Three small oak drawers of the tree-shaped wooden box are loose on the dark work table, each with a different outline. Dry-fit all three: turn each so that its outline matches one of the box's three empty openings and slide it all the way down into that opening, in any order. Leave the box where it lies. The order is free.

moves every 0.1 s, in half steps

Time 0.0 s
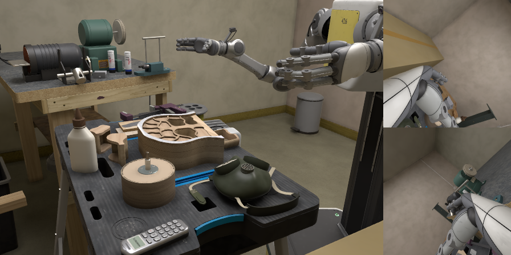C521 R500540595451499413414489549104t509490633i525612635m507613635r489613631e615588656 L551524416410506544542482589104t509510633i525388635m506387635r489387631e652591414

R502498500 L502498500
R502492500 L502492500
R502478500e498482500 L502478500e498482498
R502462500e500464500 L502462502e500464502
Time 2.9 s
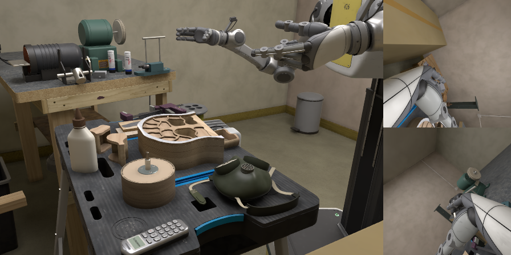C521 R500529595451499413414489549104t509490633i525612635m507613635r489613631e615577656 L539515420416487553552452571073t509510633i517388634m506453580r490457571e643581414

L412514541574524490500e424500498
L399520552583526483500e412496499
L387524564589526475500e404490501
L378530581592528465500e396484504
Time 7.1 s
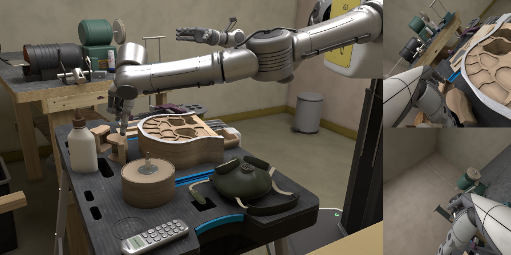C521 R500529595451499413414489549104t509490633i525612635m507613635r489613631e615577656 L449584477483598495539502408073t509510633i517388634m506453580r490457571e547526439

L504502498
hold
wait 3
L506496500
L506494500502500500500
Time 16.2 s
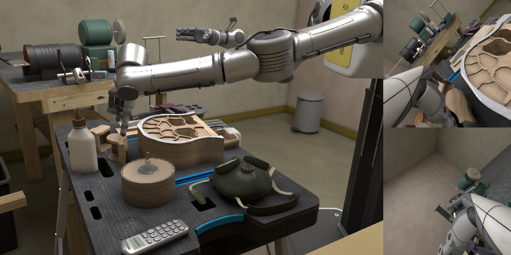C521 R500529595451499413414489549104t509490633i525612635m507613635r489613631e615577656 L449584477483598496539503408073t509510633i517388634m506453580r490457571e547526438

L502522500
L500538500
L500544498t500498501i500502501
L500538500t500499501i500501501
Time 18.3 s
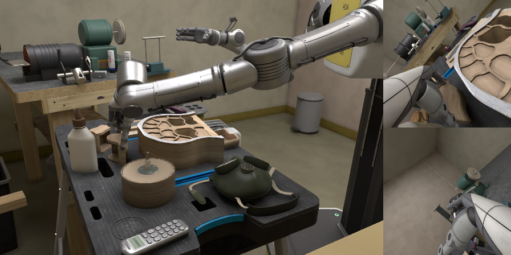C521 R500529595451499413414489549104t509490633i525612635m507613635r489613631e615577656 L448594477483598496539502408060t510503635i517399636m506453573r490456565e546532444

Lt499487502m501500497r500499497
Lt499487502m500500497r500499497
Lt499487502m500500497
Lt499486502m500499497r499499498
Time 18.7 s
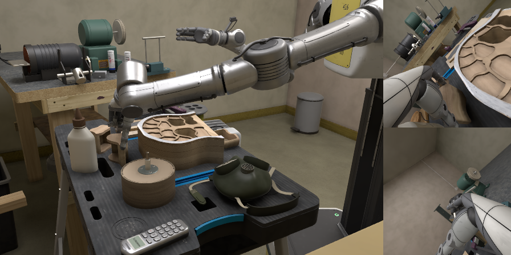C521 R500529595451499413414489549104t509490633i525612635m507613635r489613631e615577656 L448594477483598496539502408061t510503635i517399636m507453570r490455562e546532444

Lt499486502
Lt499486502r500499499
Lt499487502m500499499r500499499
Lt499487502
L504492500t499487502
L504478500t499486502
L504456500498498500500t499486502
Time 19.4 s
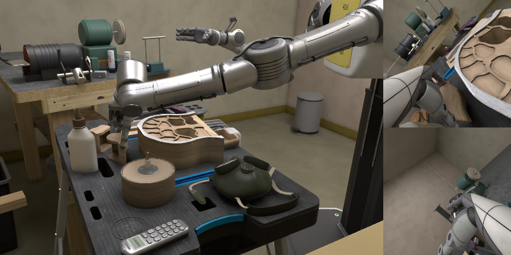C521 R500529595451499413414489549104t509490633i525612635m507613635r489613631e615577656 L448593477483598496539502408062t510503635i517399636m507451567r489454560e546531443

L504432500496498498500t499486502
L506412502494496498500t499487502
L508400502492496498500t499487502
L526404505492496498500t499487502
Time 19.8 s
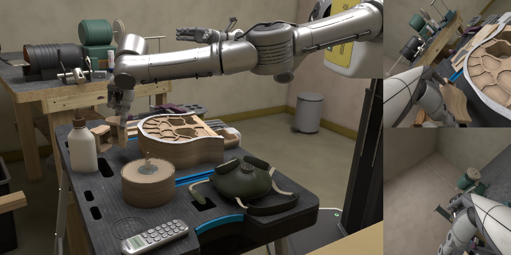C521 R500529595451499413414489549104t509490633i525612635m507613635r489613631e615577656 L448579477484598491541499409062t510503635i517399636m507451567r489454560e546521437

L555424511492494496500t499486502
L583452514492494496500t499486502
L599476517492496496500t499486502
L605494518492496496500t499487502
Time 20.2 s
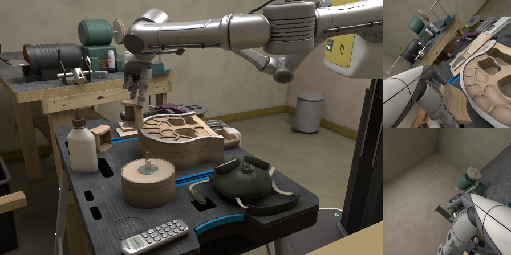C521 R500529595451499413414489549104t509490633i525612635m507613635r489613631e615577656 L464566480486598483545491411061t510503635i517399636m507451567r489454560e553509422

L603500520492494496500t499487502
L603500520492494496500t499487502
L605500520492496494500t499486502
L599504519492496494500t499486502
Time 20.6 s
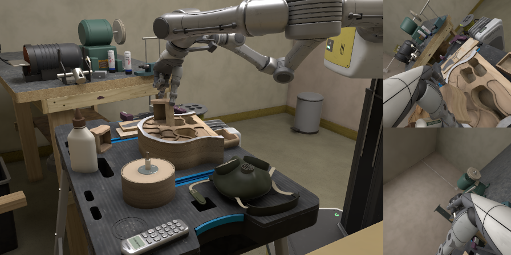C521 R500529595451499413414489549104t509490633i525612635m507613635r489613631e615577656 L482566483487597477548486413062t510503635i517399636m507451567r489454560e560501412

L587510517494496494500t499486502
L565516512496498496500t499487502
L538520506498498498500t499487502
L518518503498498498500t499487502
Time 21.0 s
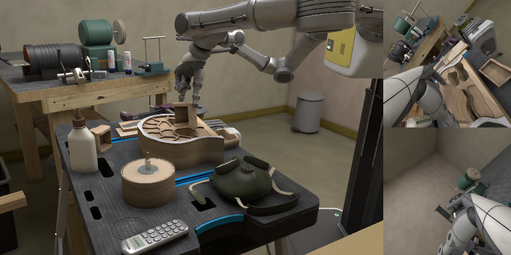C521 R500529595451499413414489549104t509490633i525612635m507613635r489613631e615577656 L499569486490596472550481415062t510503635i517399636m507451567r489454560e563499409

Lt499486502
Lt499486502
Lt499486502
Lt499487502
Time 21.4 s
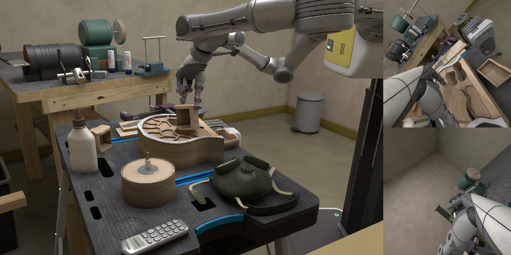C521 R500529595451499413414489549104t509490633i525612635m507613635r489613631e615577656 L500570486491596472550480416062t510503635i517399636m507451567r489454560e563499409

Lt499487502
Lt499487502
L500498500t499486502
Lt499486502
Lt499486502
Lt499487502
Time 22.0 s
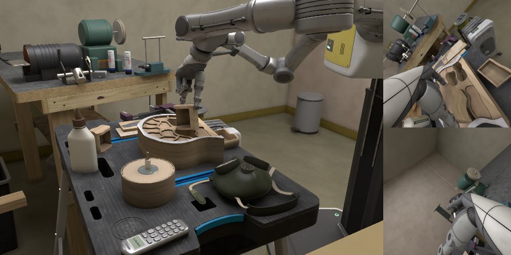C521 R500529595451499413414489549104t509490633i525612635m507613635r489613631e615577656 L499570486491596472550480416061t510503635i517399636m507451567r489454560e563499410

Lt499487502
Lt499487502
L502500500498502502500t499486502
L502500502496502504500t499486502
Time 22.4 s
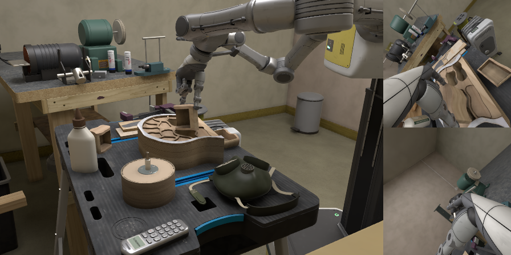C521 R500529595451499413414489549104t509490633i525612635m507613635r489613631e615577656 L499570486490595471550480416061t510503635i517399636m507451567r489454560e563499410

L504502504t499486502
L504504502498500502500t499487502
L504508500t499487502
L502508500t499487502
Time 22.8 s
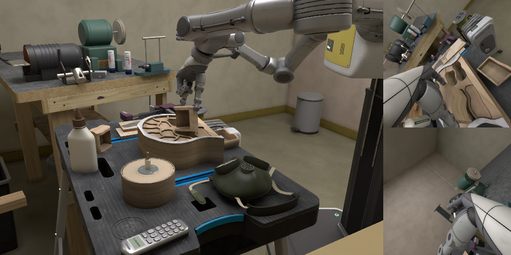C521 R500529595451499413414489549104t509490633i525612635m507613635r489613631e615577656 L500572487489595470550479416062t510503635i517399636m507451567r489454560e562500410

L502510500504500502500t499486502
L502508500506500502500t499486502
L504508496508500502500t499486502
L506506492510500503500t499487502
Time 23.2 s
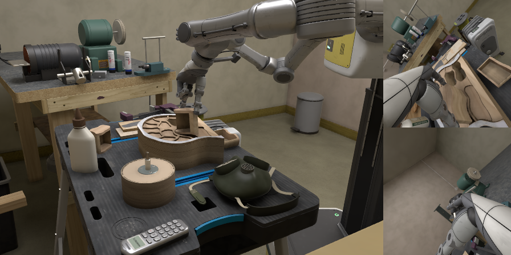C521 R500529595451499413414489549104t509490633i525612635m507613635r489613631e615577656 L500574486488596474550484415061t510503635i517400636m507451567r489454560e564501409

L505508490512500505500t499486502
L505506490514500505500t499486502
L505506488514500505500t499486502i500513501
L505506488514500505500t499486502
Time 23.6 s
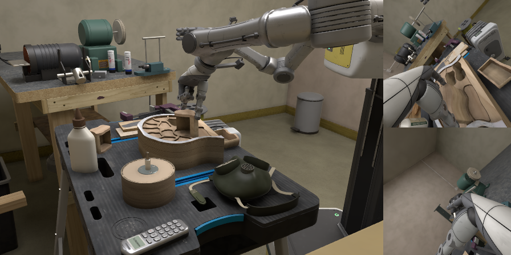C521 R500529595451499413414489549104t509490633i525612635m507613635r489613631e615577656 L500576484484597484550494414061t510503635i517399636m507451567r489454560e569504404

L505508488514500503500t499486502
L505508488514500503500t499486502
L506504492510500503500t499486502
Lt499486502
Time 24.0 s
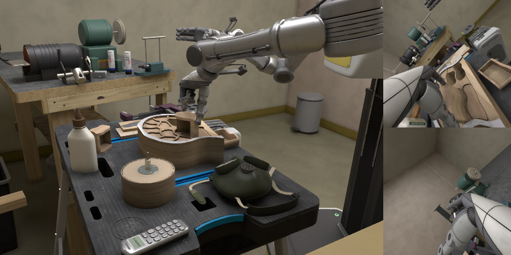C521 R500529595451499413414489549104t509490633i525612635m507613635r489613631e615577656 L501577483482598492550502414061t510503635i516399636m507451567r489454560e573507400

Lt499486502
Lt499486502
Lt499486502
L502504502t499486502
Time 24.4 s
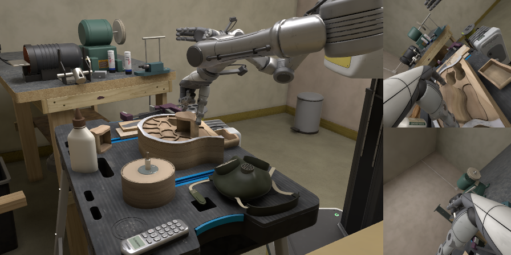C521 R500529595451499413414489549104t509490633i525612635m507613635r489613631e615577656 L501578483482598492550502414061t510503635i516399636m507451567r489454560e574508400

L502510502t499486502
L502520500t499486502
L502528500t499486502
L502532500t499486502
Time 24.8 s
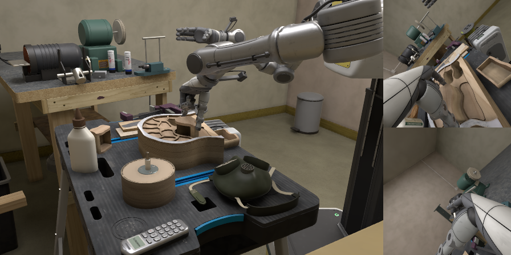C521 R500529595451499413414489549104t509490633i525612635m507613635r489613631e615577656 L501582483482598492550502414061t510503635i516399636m507451567r489454560e573510400

L502530500t499486502
L502522500t499486502
L502514500t499490502i500510501
Lt500497501i500503501
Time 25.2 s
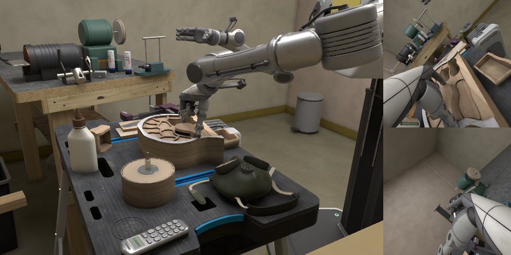C521 R500529595451499413414489549104t509490633i525612635m507613635r489613631e615577656 L501587483482598492550502414062t510503635i516399636m507451567r489454560e573513401

Lt500499500i500499500
Lt500501500
Li500499500
hold
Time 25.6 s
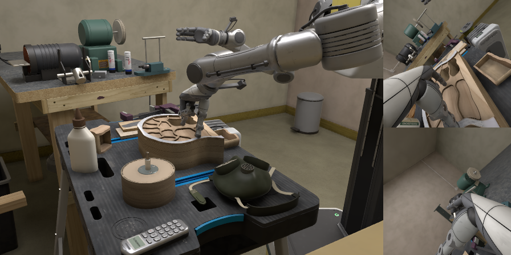C521 R500529595451499413414489549104t509490633i525612635m507613635r489613631e615577656 L501587483482598492550502414064t510504635i516397636m507451567r489454560e573513401

Lt500503499i500493499m500501505r500502505
Lt499504499m500502508r500503507
Li500495499m500501509r500502508
Lm500500506r500501506
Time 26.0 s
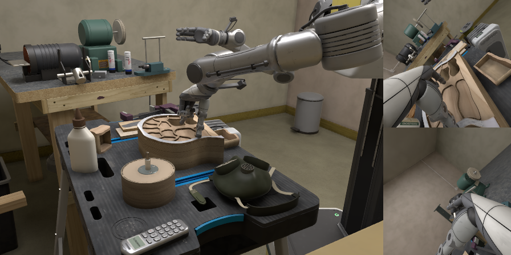C521 R500529595451499413414489549104t509490633i525612635m507613635r489613631e615577656 L501587483482598492550502414070t509508634i516390635m507453576r489457568e573513401

Lm500500505r500500504
hold
hold
L502486502r500500501
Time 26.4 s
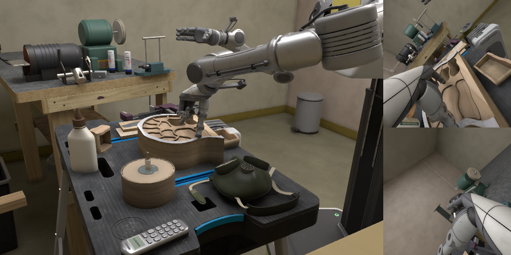C521 R500529595451499413414489549104t509490633i525612635m507613635r489613631e615577656 L501587483482598492550502414070t509508634i516390635m507453580r489457571e573513401

L504468502
L504444500e500470498
L502428500e502462496
L502420500e502460496
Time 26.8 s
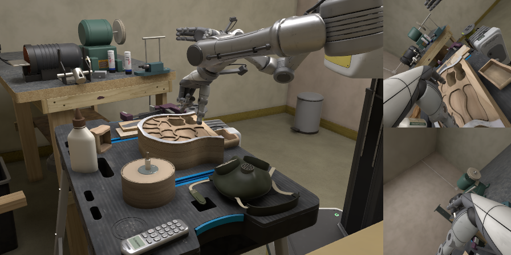C521 R500529595451499413414489549104t509490633i525612635m507613635r489613631e615577656 L501575483482598492550502414070t509508634i516390635m507453580r489457571e573507400

L502424500
L500442500
L502462500
L502482502
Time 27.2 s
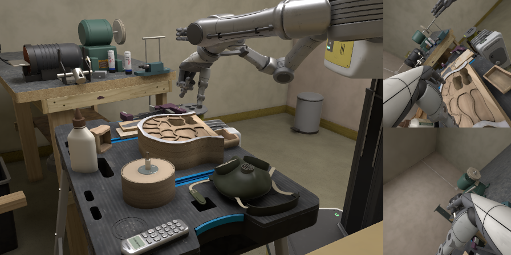C521 R500529595451499413414489549104t509490633i525612635m507613635r489613631e615577656 L501564483482598492550502414070t509508634i516390635m507453580r489457571e574501399

hold
L502498500
hold
hold
L500496508504500500500
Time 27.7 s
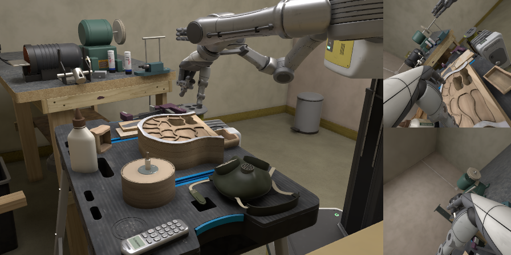C521 R500529595451499413414489549104t509490633i525612635m507613635r489613631e615577656 L501564483482598492550502414070t509508634i516390635m507453580r489457571e574501399

L493490524510500501500
L485478547520500501500e481508515
L474462570532498502500e475508519
L461446588544494502500e465516528
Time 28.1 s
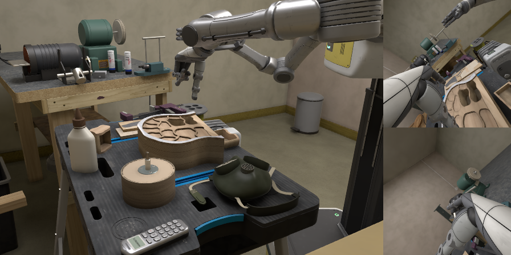C521 R500529595451499413414489549104t509490633i525612635m507613635r489613631e615577656 L496558495481598509551518416070t509508634i516390635m507453580r489457571e571502402

L450430603552492503500e458520536
L432414608560486505500e450522547
L416400607566478502500e447526555
L397392594572468502500e445526561
